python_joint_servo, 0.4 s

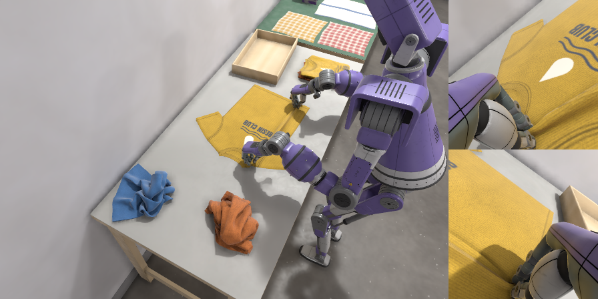R joints 15 31 -22 120 6 -71 36, 406 -183 16, 0 0 -100, 100 -2 0, 0, tips 15 36 125, 21 50 126, 5 50 125, -12 47 122. L joints 11 13 1 117 11 -71 4, 418 227 16, 0 0 -100, -100 3 0, 0, tips 16 -37 125, 22 -51 126, 7 -52 126, -13 -47 122. Torso joints 483. Base. Camera 68 966 1091, 35 -52 -78, -83 -55 0
right.servo_j([0.270, 0.534, -0.389, 2.088, 0.105, -1.243, 0.628])
right.gripper.move(0.000)
right.move_thumb(0.015, 0.036, 0.125)
right.move_index(0.021, 0.050, 0.126)
right.move_middle(0.005, 0.050, 0.125)
right.move_ring(-0.012, 0.047, 0.122)
left.servo_j([0.195, 0.229, 0.015, 2.039, 0.197, -1.241, 0.068])
left.gripper.move(0.000)
left.move_thumb(0.016, -0.037, 0.125)
left.move_index(0.022, -0.051, 0.126)
left.move_middle(0.007, -0.052, 0.126)
left.move_ring(-0.013, -0.047, 0.122)
torso.move(0.483)
base.move(0.000, 0.000, 0.000)

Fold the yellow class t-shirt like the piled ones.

right.servo_j([0.270, 0.539, -0.384, 2.108, 0.103, -1.255, 0.628])
right.move_thumb(0.022, 0.081, 0.097)
right.move_index(0.018, 0.023, 0.111)
right.move_middle(0.005, 0.037, 0.117)
left.servo_j([0.195, 0.231, 0.019, 2.055, 0.201, -1.252, 0.070])
left.move_thumb(0.022, -0.085, 0.096)
left.move_index(0.017, -0.022, 0.110)
left.move_middle(0.005, -0.037, 0.117)
left.move_ring(-0.012, -0.047, 0.122)
